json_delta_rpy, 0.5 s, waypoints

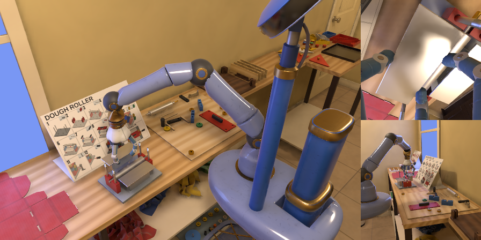R 430 402 112, 0 1 -100, -99 -11 0, 70, tips 0 -49 147, 34 20 146, -34 20 146. Base. Camera -396 796 909, 62 -53 -58, -66 -75 -1

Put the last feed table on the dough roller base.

{"arm": {"position": {"x": -1.5, "y": 1.3, "z": -18.0}, "grip": 0.38, "thumb": {"thumb_x": 0.0, "thumb_y": 13.0, "thumb_z": -1.4}, "index": {"index_x": -2.3, "index_y": -8.3, "index_z": -1.1}, "middle": {"middle_x": 2.3, "middle_y": -8.4, "middle_z": -1.1}}, "base": {"forward": 0.1, "left": 0.2, "turn_left": 0.0}}
